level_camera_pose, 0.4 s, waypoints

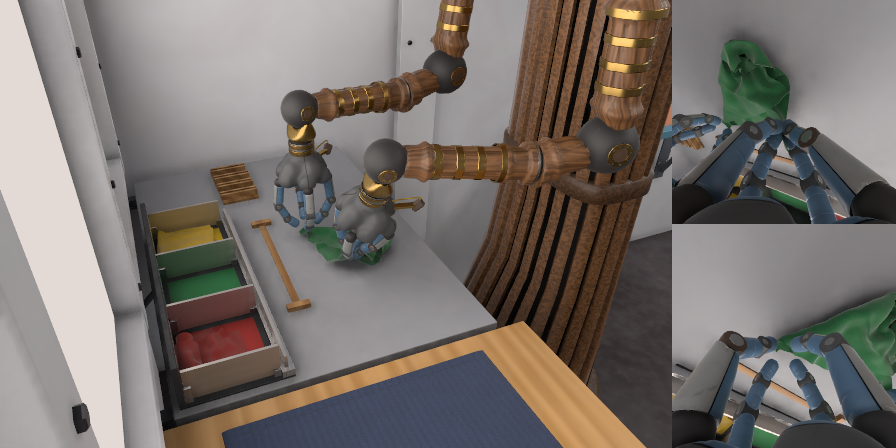R -89 748 1188, 0 100 -1, 24 -1 -97, 32, tips 0 -27 179, 26 0 179, 0 25 179, -26 0 179. L 25 728 1028, -20 92 33, 84 34 -43, 1, tips 0 8 182, 12 -2 181, 2 -13 181, -11 0 181. Base. Camera 794, -1 54 84, 100 2 0
R478687547500600499524499403032t500500500i500500500m500500500r500500500 L506682507480592533584534457001t500500500i500500500m500500500r500500500 B500500500

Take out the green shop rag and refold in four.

R478693547500600499524499403032 L506682507480592533584533457000t500481489i477501486m497523486r523500486
